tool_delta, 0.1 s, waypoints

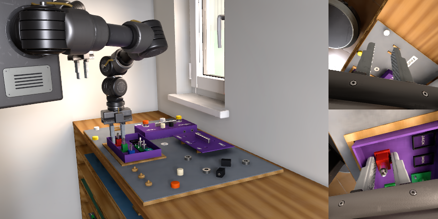R -193 381 1270, 0 100 0, 92 0 40, 28. L -377 156 1548, 0 100 0, 68 0 73, 30. Base. Camera 420, -1 21 98, 100 4 0

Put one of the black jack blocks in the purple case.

R499501473500500500500 L500500500500500499500 B500500500
